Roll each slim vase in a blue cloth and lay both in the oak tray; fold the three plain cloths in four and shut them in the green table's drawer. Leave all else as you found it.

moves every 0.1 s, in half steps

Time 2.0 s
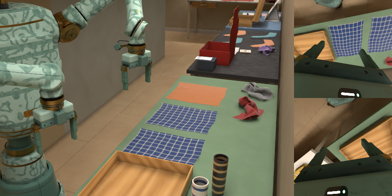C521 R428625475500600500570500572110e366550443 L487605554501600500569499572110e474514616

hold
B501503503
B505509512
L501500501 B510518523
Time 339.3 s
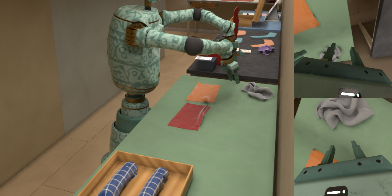C521 R624652700539591510531497405053e553588644 L634641758520596482572498569047e582575826

R535518532504526484500 L521502510493466493500e500492500
R534518531503524486500 L520502508494470494500
R533518530504522487500 L518500507496472493500
R531516528504522487500 L517502508496472493500
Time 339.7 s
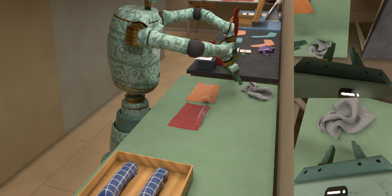C521 R631657707549587504512498401053e556593653 L638642760528595484553498584047e582574826

R527514527503520489500 L516502507494474494497
R524512524501518490503 L514502506496478496500
R520510520501514490500 L511502506497482497500
R517506514501510493500 L507500504497486497500
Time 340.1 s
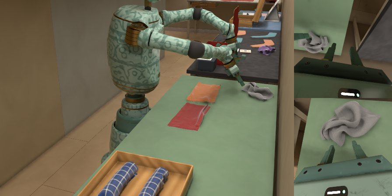C521 R637660712556583499499499400056e557597662 L641643762534593486538500592044e582574826

R509502508501506496500 L504498501497492497500
L501498501
hold
hold
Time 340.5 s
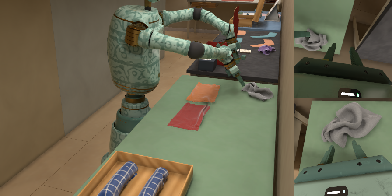C521 R638660713557582498496500400056e558598664 L642643762535593486535500594044e582574826

R506504500500500500496
R513510504500500500493
R520516508
R523516508499500499497
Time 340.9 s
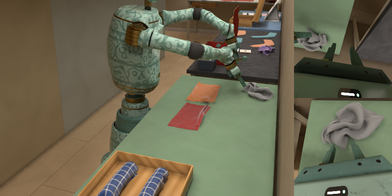C521 R641662714557582498496500400049e558599667 L642643762535593486535500594044e582574826

R523516508
R523516508500500500497
R518514507
R514510506
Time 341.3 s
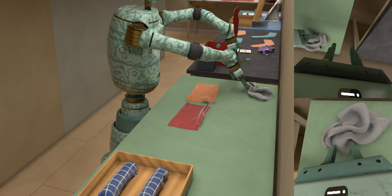C521 R646666716557582498496500400043e558602676 L642643762535593486535500594044e582574826

hold
R501500501
hold
hold
R500504500
